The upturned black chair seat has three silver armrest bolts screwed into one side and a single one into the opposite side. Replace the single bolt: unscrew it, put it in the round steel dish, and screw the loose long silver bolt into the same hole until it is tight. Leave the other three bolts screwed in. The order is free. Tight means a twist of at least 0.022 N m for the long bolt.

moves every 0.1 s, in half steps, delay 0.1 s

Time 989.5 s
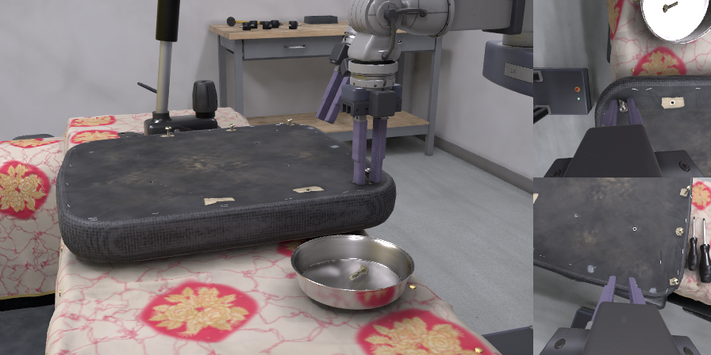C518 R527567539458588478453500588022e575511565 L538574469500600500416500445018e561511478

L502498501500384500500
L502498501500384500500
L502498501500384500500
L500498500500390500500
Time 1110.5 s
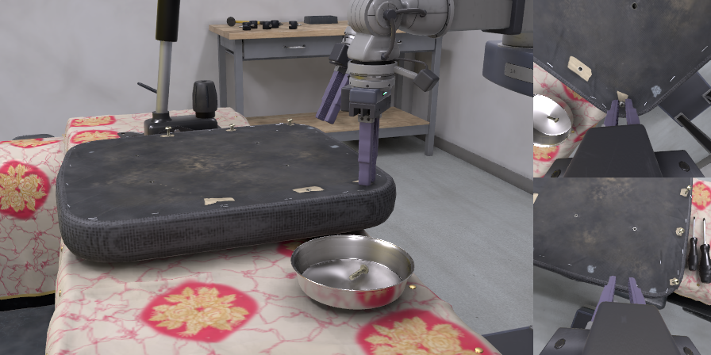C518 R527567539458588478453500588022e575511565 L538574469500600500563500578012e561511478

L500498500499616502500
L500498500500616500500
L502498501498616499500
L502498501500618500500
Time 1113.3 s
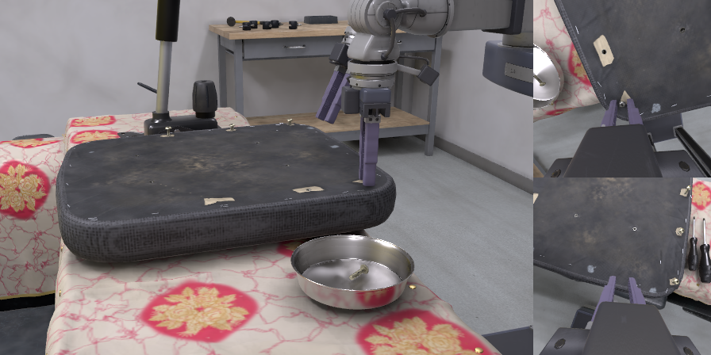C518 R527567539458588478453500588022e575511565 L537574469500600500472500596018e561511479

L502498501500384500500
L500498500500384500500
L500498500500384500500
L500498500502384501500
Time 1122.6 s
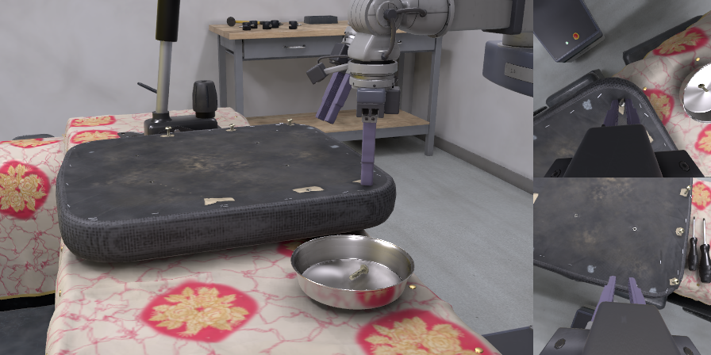C518 R527567539458588478453500588022e575511565 L537574469500600500463500407013e561511478

L502498501500616500497
L500498500500616500497
L500498500498618499497
L500498500498616499497
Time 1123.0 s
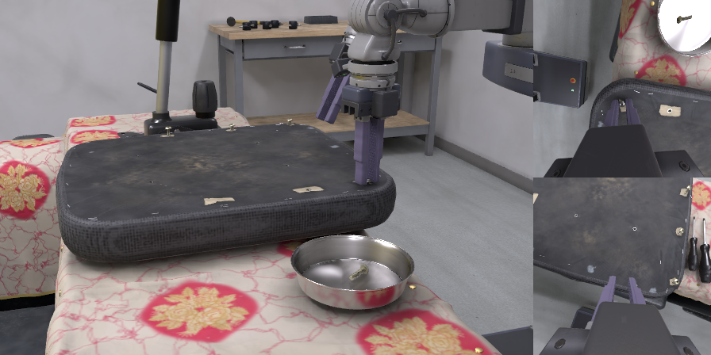C518 R527567539458588478453500588022e575511565 L537574469500600500406500465013e561511478

L502498501500616500497
L502498501500616500497
L500498500500616500497
L500498500500616500497
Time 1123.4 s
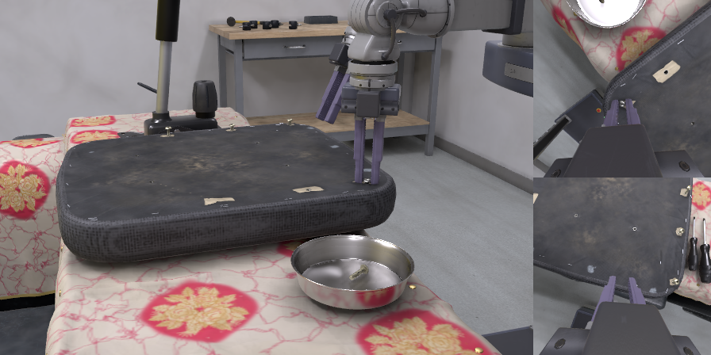C518 R527567539458588478453500588022e575511565 L538574469500600500411500545013e561511479

L500498500500618500505
L500498500500612500500
L500498500499586502500
L500498500499558502500
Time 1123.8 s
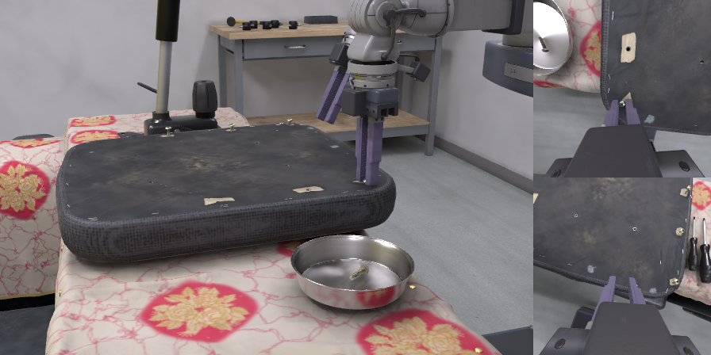C518 R527567539458588478453500588022e575511565 L538574469500600500466500594013e561511478

L500498500499542502500
L500498503498538499500
L500498503500538500500
L500498500500544500500
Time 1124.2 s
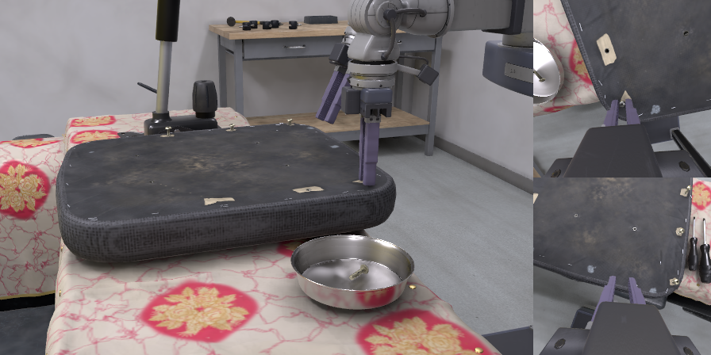C518 R527567539458588478453500588022e575511565 L538574469500600500495500600013e561511479

L500498500500570500500
L500498500500596500500
L502498501500612500500
L500498503499610502500
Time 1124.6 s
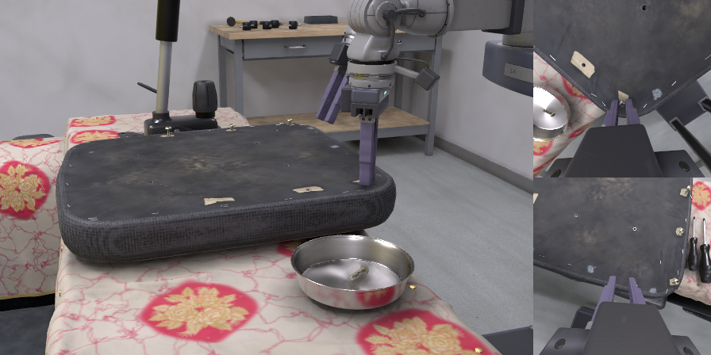C518 R527567539458588478453500588022e575511565 L538574469500600500554500584012e561511478

L500498503499586502500
L500498503500558500500
L502498501500542500500
L502498501500538500500
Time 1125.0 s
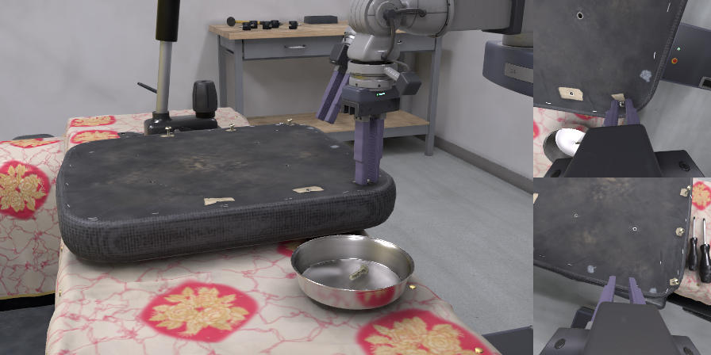C518 R527567539458588478453500588022e575511565 L538574469500600500587500549012e561511479

L502498501500538500500
L502498501500542500500
L502498501500568500500
L500498503500598500500
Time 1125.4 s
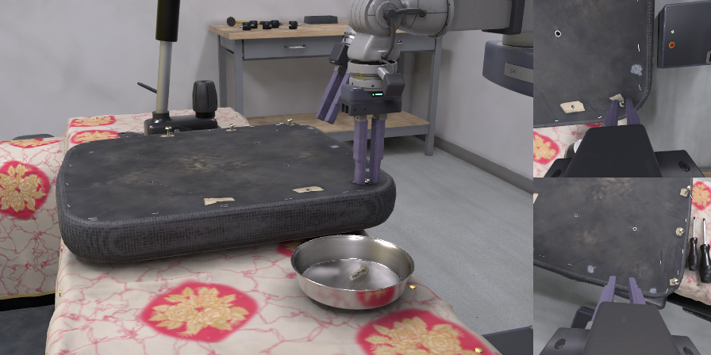C518 R527567539458588478453500588022e575511565 L538574469500600500599500515012e561511479

L500498503500612500500
L502498501500614500500
L502498501500614500500
L502498501500608500500
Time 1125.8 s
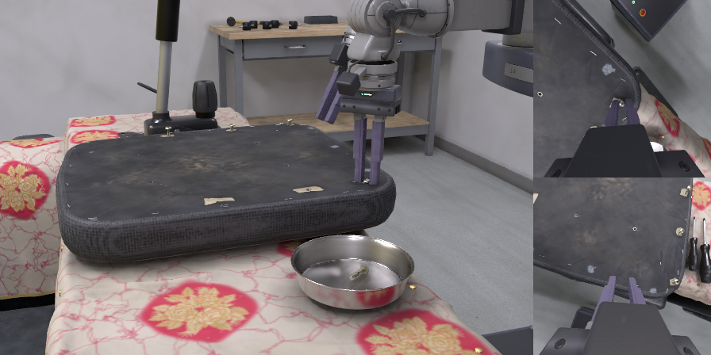C518 R527567539458588478453500588022e575511565 L538574469500600500578500438012e561511479

L502498501500570500500
hold
L502498501500504500500
hold
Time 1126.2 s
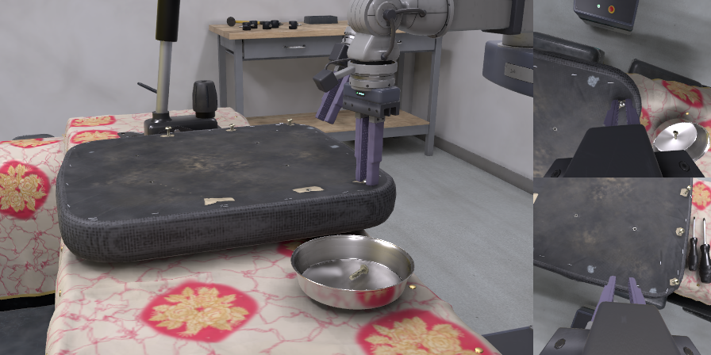C518 R527567539458588478453500588022e575511565 L538574469500600500556500417012e561511479

L502498501500500500510
L502498501500498500505
L502498501500488500500
L500498500500450500500
L499498502500410500500
L499498502500388500500
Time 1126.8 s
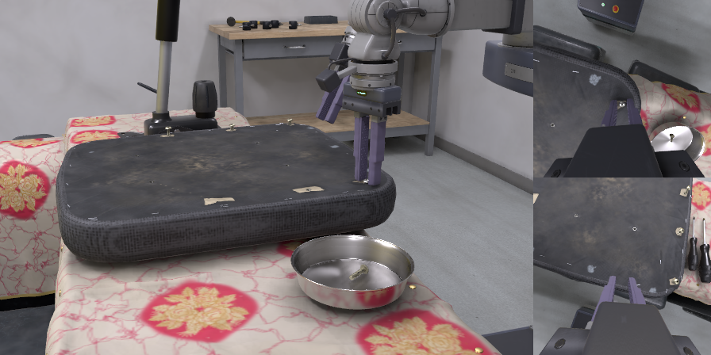C518 R527567539458588478453500588022e575511565 L538574469500600500574500432017e561511478

L502498501500386500500
L500498500500384500500
L500498500500382500500
L500498500500384500500
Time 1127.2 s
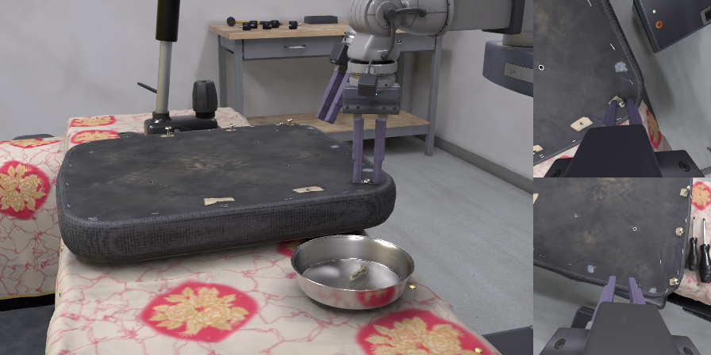C518 R527567539458588478453500588022e575511565 L537574469500600500600500509017e561511478

L502498501500386500500
L502498501500384500500
L500498500500382500500
L500498500500382500500
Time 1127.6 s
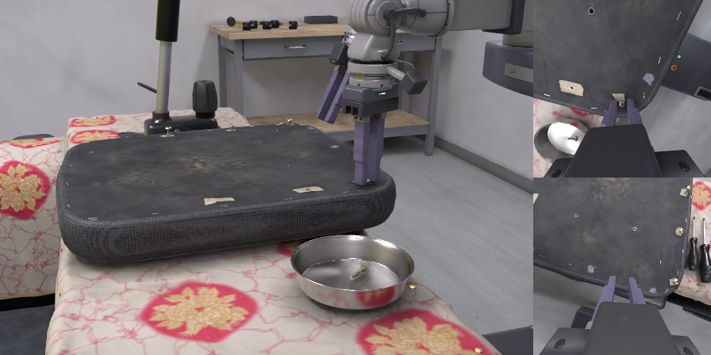C518 R527567539458588478453500588022e575511565 L538574469500600500561500579017e561511479

L500498500500384500500
L500498500500384500500
L500498500500384500500
L502498501500384500500
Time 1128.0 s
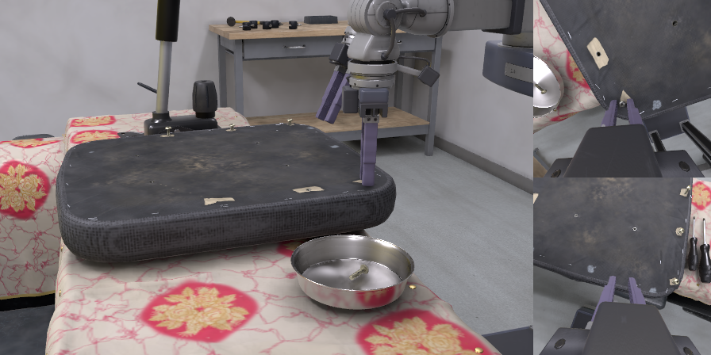C518 R527567539458588478453500588022e575511565 L537574469500600500482500598017e561511478

L502498501500384500500
L500498500500384500500
L500498500500384500500
L500498500500384500500
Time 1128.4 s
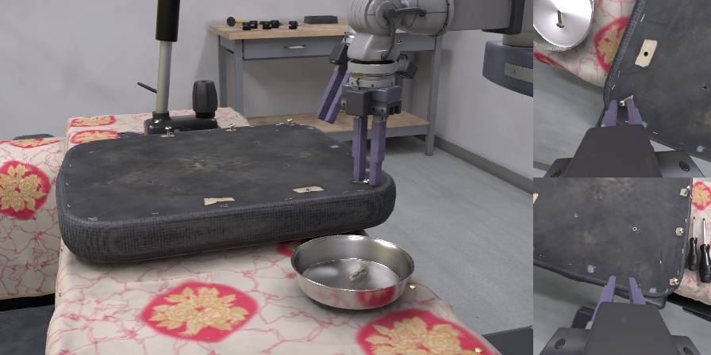C518 R527567539458588478453500588022e575511565 L537574469500600500416500553017e561511479

L502498501500384500500
L502498501500384503500
L500498500500384503500
L500498500500384500500
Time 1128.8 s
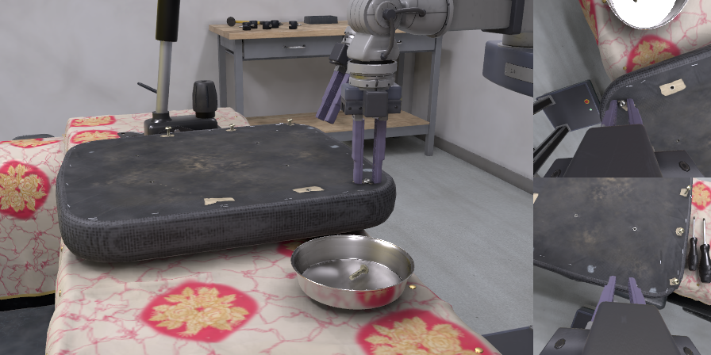C518 R527567539458588478453500588022e575511565 L538574469499600500404499473017e561511479

L499498502501384498500
L500498503500384500500
L502498501500384500500
L500498500500384500500
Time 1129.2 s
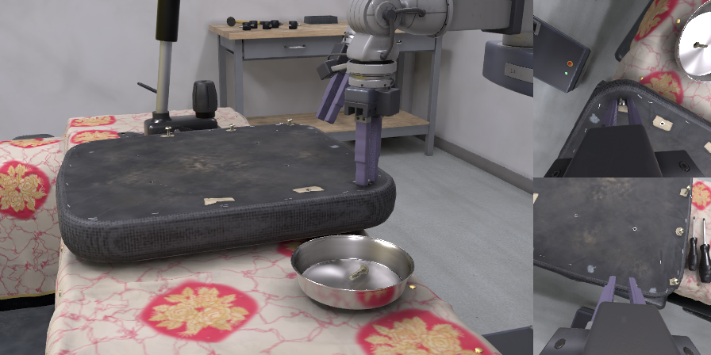C518 R527567539458588478453500588022e575511565 L538574469500600500455500410017e561511479

L500498500500392500500
L500498500499430502500
L502498501499474502500
hold
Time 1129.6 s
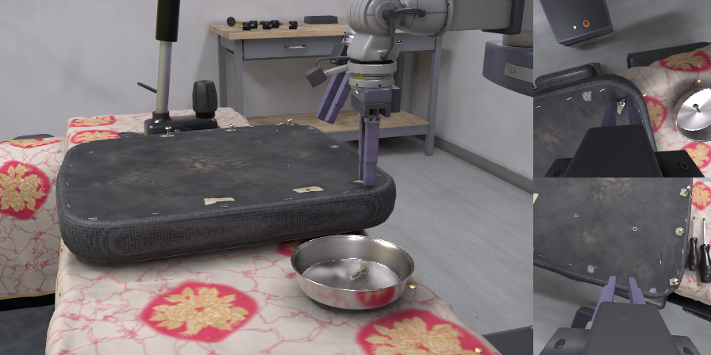C518 R527567539458588478453500588022e575511565 L537574469500600500515500401017e561511479

L500498500
L500498500500502500492
hold
L500498500500512500500
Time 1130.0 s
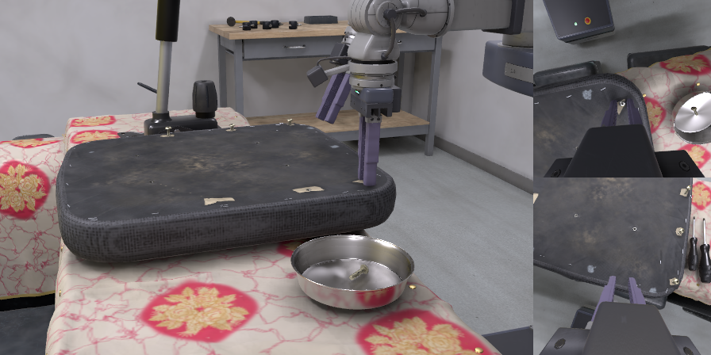C518 R527567539458588478453500588022e575511565 L537574469500600500515500401017e561511479

L500498500500550500500
L500498500500590500500
L502498501500610500500
L502498501500614500500
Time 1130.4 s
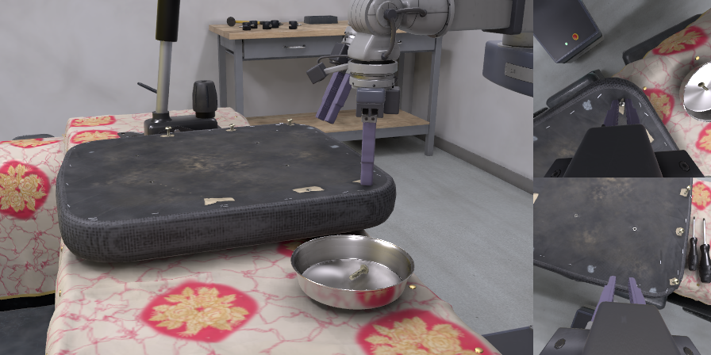C518 R527567539458588478453500588022e575511565 L537574469499600500463500407012e561511479

L502498501500618500500
L502498501498616499500
L500498500498614499500
L500498500500616500500
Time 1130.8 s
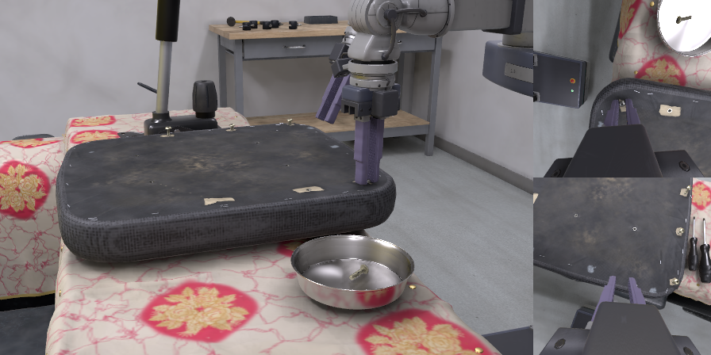C518 R527567539458588478453500588022e575511565 L537574469500600499406500465013e561511479

L500498500500616500505
L500498500500612500500
L500498503500588500500
L500498500500492500500
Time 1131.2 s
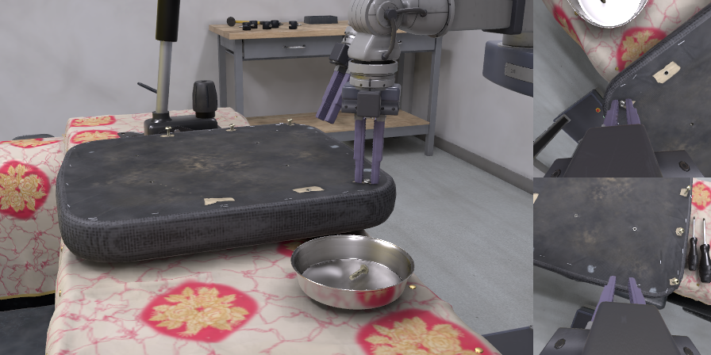C518 R527567539458588478453500588022e575511565 L538574469500600500408500538013e561511478

hold
hold
hold
hold
L500498500500524500500
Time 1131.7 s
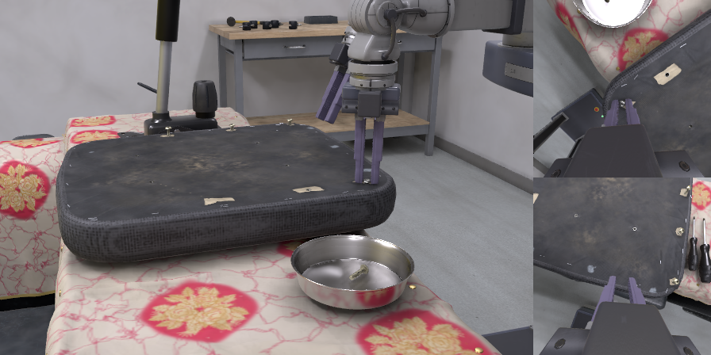C518 R527567539458588478453500588022e575511565 L537574469500600500402500522012e561511478

L500498500500550500500
L502498501500562500500
L502498501500564500500
L502498501500562500500
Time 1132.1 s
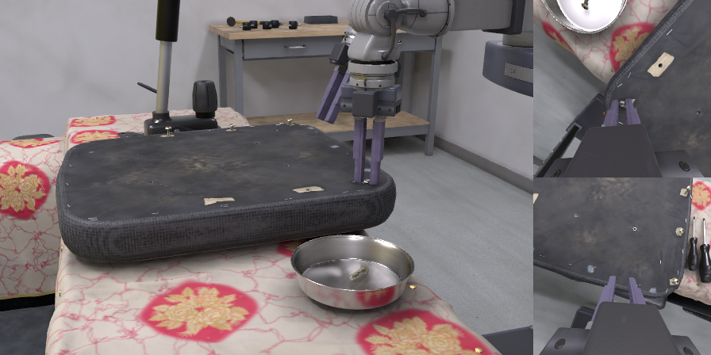C518 R527567539458588478453500588022e575511565 L537574469500600500415500552013e561511478

L500498500500562500500
L500498500500564500500
L500498500497562500500
L502498501497562500500
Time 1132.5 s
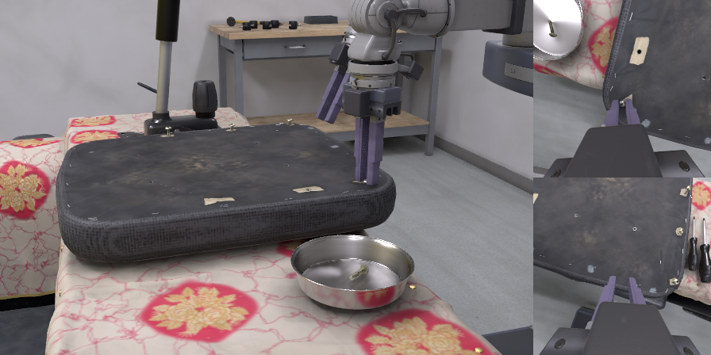C518 R527567539458588478453500588022e575511565 L537574469500600500447499585012e561511478

L502498501500562500500
L500498500500562500500
L500498500500558500500
L500498500500538500500
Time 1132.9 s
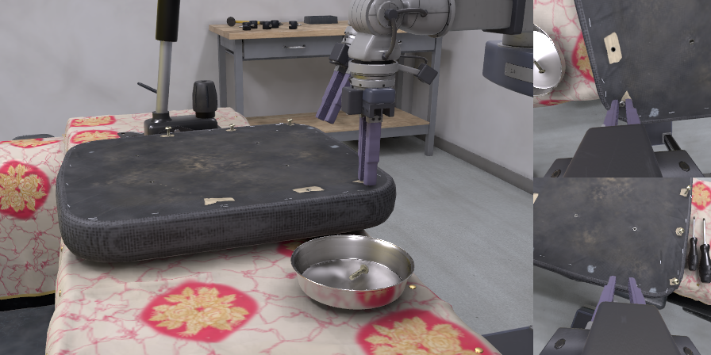C518 R527567539458588478453500588022e575511565 L537574469499600500488500599013e561511478

hold
hold
hold
L502498501500500500514
hold
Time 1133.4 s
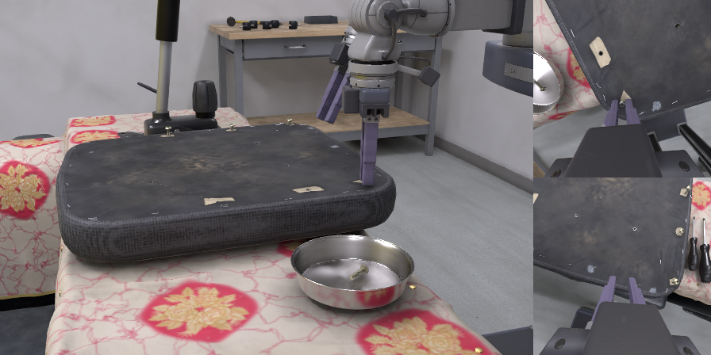C518 R527567539458588478453500588022e575511565 L537574469499600500499500600012e561511478

hold
hold
L500498500
hold
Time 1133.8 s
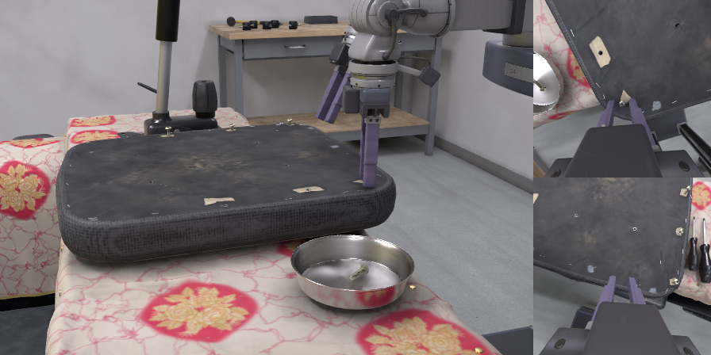C518 R527567539458588478453500588022e575511565 L538574469499600500499500600026e561511478

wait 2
R500494500 L500494500
R500482500e500484500 L500482500e499484502
R502466501e500468500 L502466501e500468503
R502450501e503458502 L502450501e500458503
